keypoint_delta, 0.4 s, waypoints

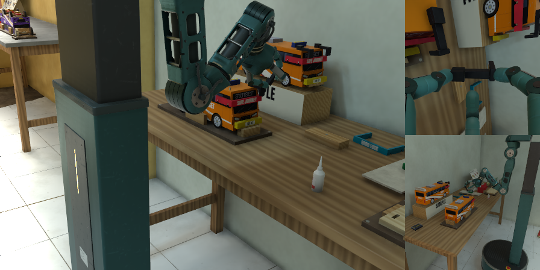R 225 284 1236, 60 59 54, 77 -61 -18, 43, tips 0 -39 152, 36 21 152, -7 4 143. Base. Camera 481, 1 36 93, 100 -3 0

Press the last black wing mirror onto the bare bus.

R478477520486524465464578433t500526491i466483486m500500500 B500500500
